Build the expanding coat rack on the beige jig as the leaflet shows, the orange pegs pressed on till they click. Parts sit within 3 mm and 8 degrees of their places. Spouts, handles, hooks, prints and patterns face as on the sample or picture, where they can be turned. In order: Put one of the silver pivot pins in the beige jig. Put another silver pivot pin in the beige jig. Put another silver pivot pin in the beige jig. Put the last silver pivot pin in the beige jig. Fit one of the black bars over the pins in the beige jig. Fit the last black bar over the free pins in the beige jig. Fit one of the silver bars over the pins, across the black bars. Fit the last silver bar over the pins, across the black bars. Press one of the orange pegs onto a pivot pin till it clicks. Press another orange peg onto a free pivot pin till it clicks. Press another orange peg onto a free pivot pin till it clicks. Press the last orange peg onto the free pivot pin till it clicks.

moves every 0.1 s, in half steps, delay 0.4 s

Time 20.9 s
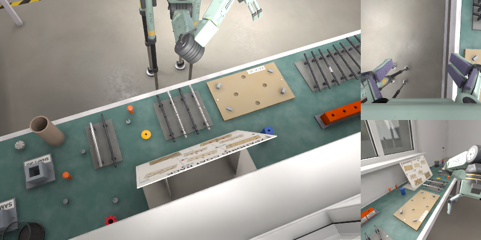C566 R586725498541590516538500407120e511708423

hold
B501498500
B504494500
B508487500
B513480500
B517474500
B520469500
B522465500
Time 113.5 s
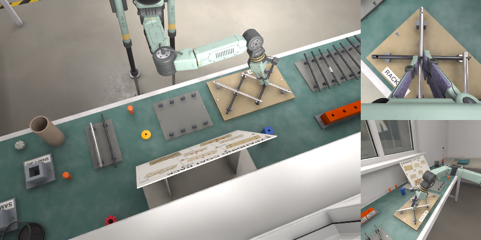C566 R602758418544587479458499409014e487719415

R500476500
R497448500500502500506
R482424496500510500500
R463416490500520500508
R437428482500526500500
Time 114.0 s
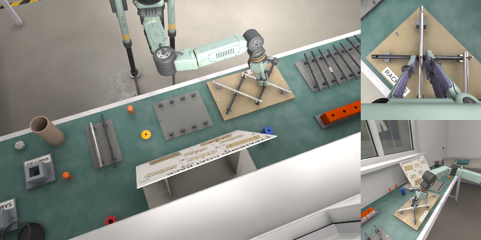C566 R602757418544587479458500409021e488718415

R413446477500530500500
R401466474500530500500e428480496
R395478473501528502500
R395490473501526502500
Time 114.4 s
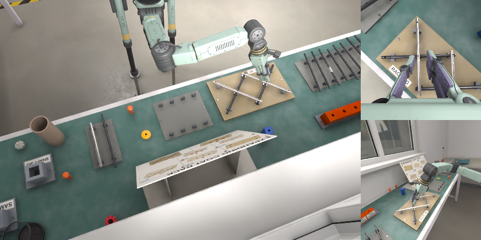C566 R596741417542587475449500414029e483708416

R390496472501526502503
R388498473501526502500
R391500471501526502504
R390502472501526502500
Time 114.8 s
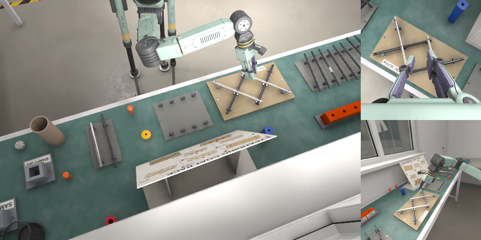C566 R575734411536587467432500427029e465705416

R393504473501524502500e416512517
R391502471501524502500e417514522
R393502473501524502500e419512528
R391502474501524502503e419512532
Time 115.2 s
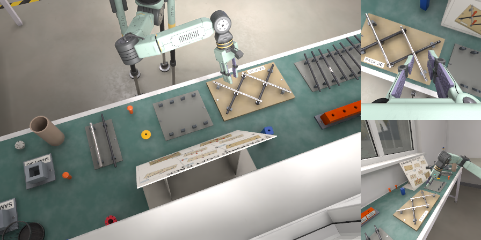C566 R551733405529587461419500441033e445705419

R390502472501526502500e420514537
R390502472501526502500e423516540
R394500474501524502500
R394500474501524502500
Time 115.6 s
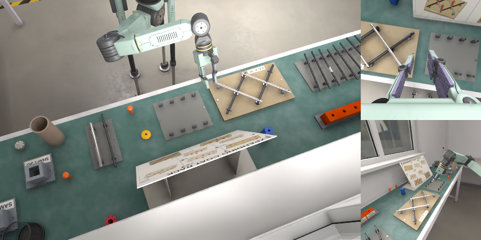C566 R528733400521587456410500456034e427708424

R393500473500524500503
R393500473500524500500e436488568
R390502472501526502500e438486571
R391500474501526502500e448500561
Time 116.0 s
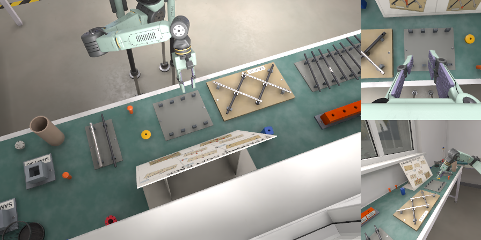C566 R504733394513588454403500474036e410711434

R395502473500524500500
R393504473498526501500
R394508474501526502503
R398516476501522502500
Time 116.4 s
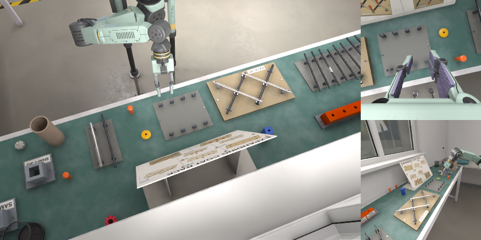C566 R481734388504588453400500492039e397711447

R412524478500516500500
R442530486
R472532493
R490530497500500503500
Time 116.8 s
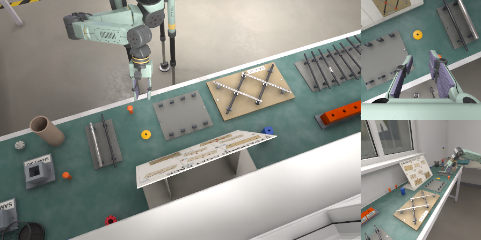C566 R457735382495588453401500511041e389715458

R497522500
R501510502
hold
hold
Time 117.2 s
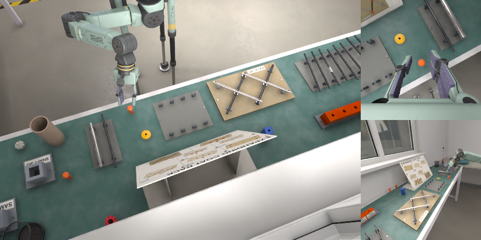C566 R446742379493588453401501516042e386720462

hold
R502522499500500500496
R502544499500500500493
R501554502
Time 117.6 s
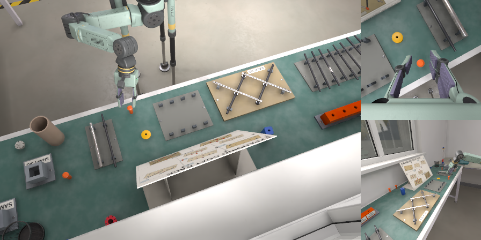C566 R446744379492588453401500516042e386720462

R501550502
R500538500
R500526500
hold
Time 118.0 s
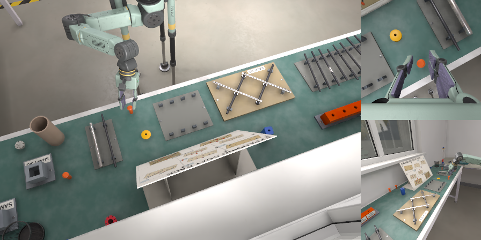C566 R447751379492588453401500516035e385724463

R500504500
R500500500
R500500500500500500465
hold
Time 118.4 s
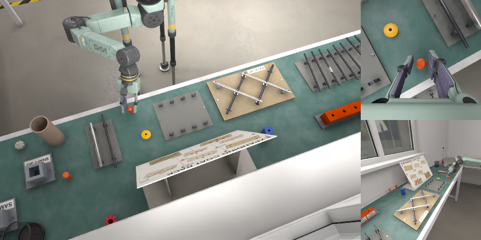C566 R447757379492588453401500516035e384727463

hold
hold
hold
hold
hold
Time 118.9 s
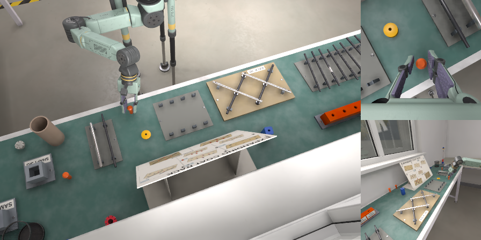C566 R447757379492588453401500516025e384727463

hold
hold
hold
R500476500
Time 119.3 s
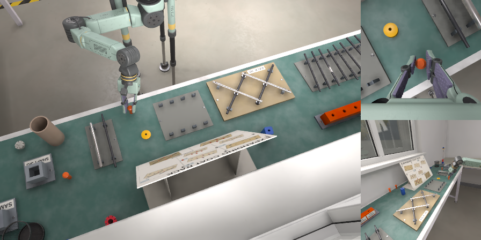C566 R447757379492588453401500516023e384727463

R503450500500498500500
R515426504500490500500e509472488
R530414507500480500500
R553416511500474500500
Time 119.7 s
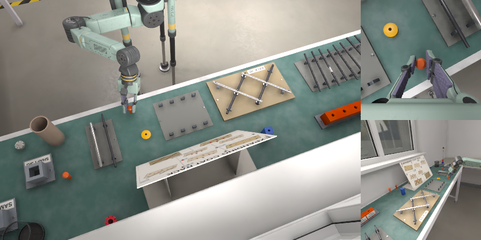C566 R447757379492588453401500516023e384727463

R574428515500472500500
R587446520502474499500
R598462522502474499500
R603476521500476500500
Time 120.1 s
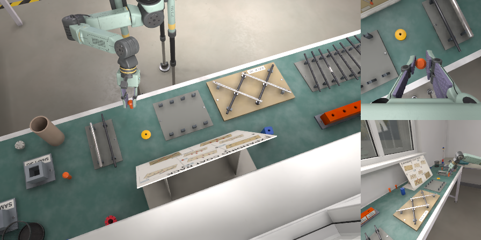C566 R451740381497588452400500506023e387719460

R604486523499476498500
R605492524499478498500
R603498525502480499500
R605500524502480499500e555486447
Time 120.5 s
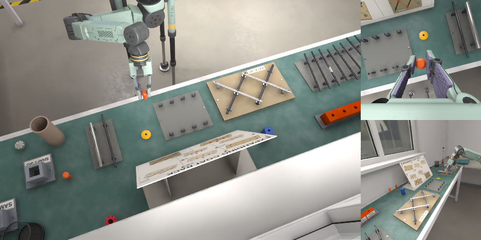C566 R471730385506588454401500486023e395711450

R607500523499478498500
R607500523499478498500
R605500524502480499500
R606500526502480499500
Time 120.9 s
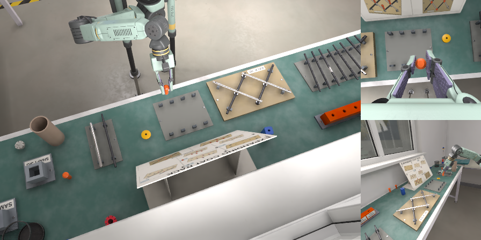C566 R494728390514588455404500470023e406707440

R603500525499480498500
R605500524499478498500
R605500524499478498500e580496463
R605500524499480498500e591514458
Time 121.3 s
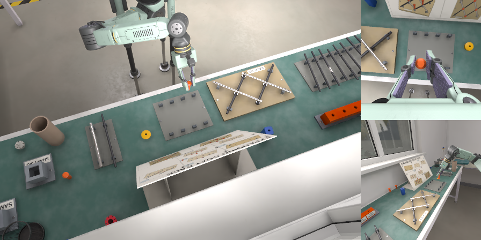C566 R517728396521588458410500456023e421702430

R605500524500480497500e596524459
R605502524502480499500e593514471
R602500524499480498500e587500483
R603498525499480498500e587496490
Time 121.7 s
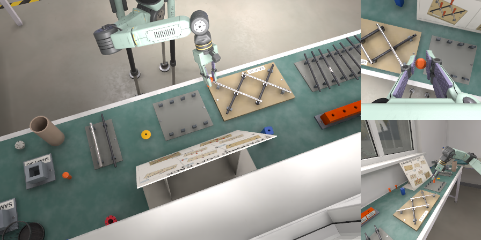C566 R540728401527588462418500442023e439701421

R608500525499478498500
R607502523499478498500
R605504524500480497500
R602508524500478497500
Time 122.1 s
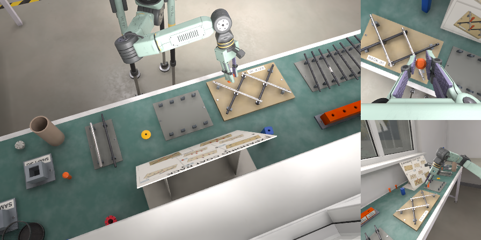C566 R563728406533588467428501431023e460702417

R602514524499478498500
R593526521499484498500
R580536518499490498500
R549540509
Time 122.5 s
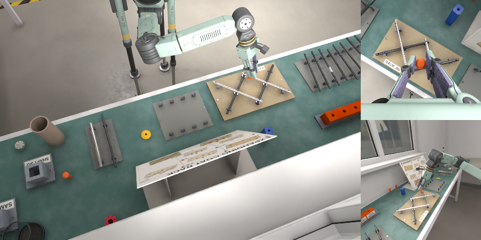C566 R586729412538588473440501420023e480703418

R520538503
R502530499
R499522498
R499510498
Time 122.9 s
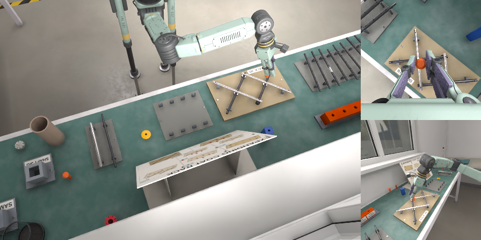C566 R605735417540588477449501414023e494706420

hold
hold
R500500500
R500502500
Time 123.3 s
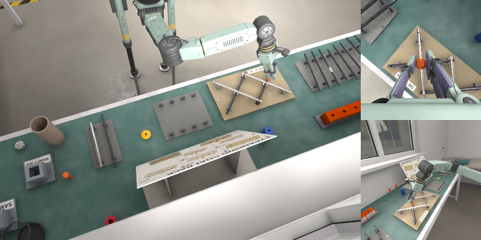C566 R606741417541588476449501414023e493708419

R498510501500500497500
R498518501
R499522498
R500522500
R500522500
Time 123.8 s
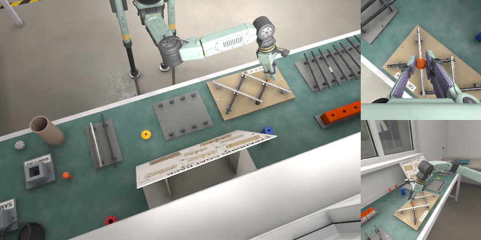C566 R606742417541588476449501414023e493709419

R502528499500500500500e501520494
R503532498
R503534498
R502534496
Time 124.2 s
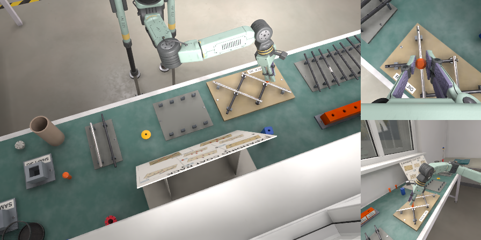C566 R606745417543587476449502414023e492711418

hold
hold
R502514499
R500506500500500503514
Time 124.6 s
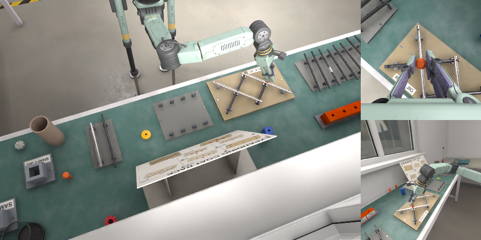C566 R606747417543587476449502414023e492713417

R500504500
R500502500
hold
hold
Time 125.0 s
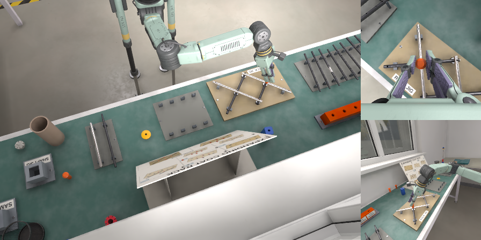C566 R606747417543587476449502414023e492712417

hold
R500480500
R500460500
R500442500
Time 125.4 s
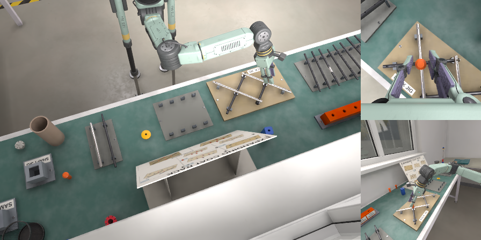C566 R606747417543587476449501414037e492712417

R500440500
R500452500
R500470500
R500488500
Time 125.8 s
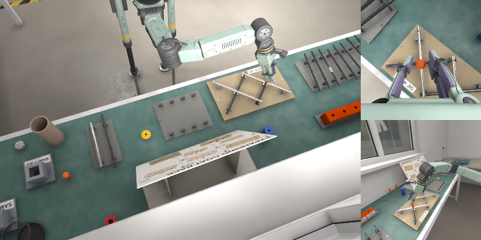C566 R606740417543587476449501414037e493709419

hold
hold
hold
B504501500
